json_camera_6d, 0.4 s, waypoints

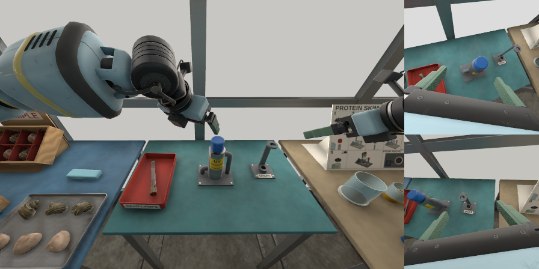R 352 -11 387, -22 19 96, 95 -19 26, 110. L -13 -29 400, 30 37 88, 87 27 -41, 110. Base. Head 2 36. Camera 507, 0 -81 -59
{"right": {"position": [0.352, -0.011, 0.387], "rotation": [-0.232, -0.963, 0.138, 0.947, -0.192, 0.257], "gripper": 0.110}, "left": {"position": [-0.013, -0.029, 0.400], "rotation": [0.392, -0.888, 0.239, 0.869, 0.273, -0.411], "gripper": 0.110}, "base": [0.000, 0.000, 0.000], "head": [0.028, 0.628]}

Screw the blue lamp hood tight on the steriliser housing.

{"done": true}
